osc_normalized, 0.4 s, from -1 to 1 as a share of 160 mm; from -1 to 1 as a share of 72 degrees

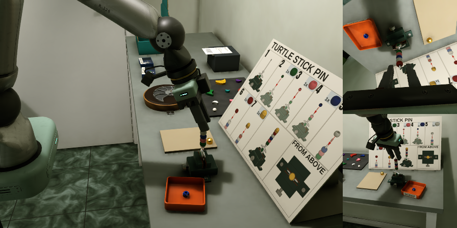R 558 -187 1024, 37 -13 -92, 34 94 0, 28. Camera 375 -838 1436, 14 85 -50, 99 -16 0

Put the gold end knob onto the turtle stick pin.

[0.057, 0.136, 0.169, 0.006, 0.040, 0.014, 0.49]
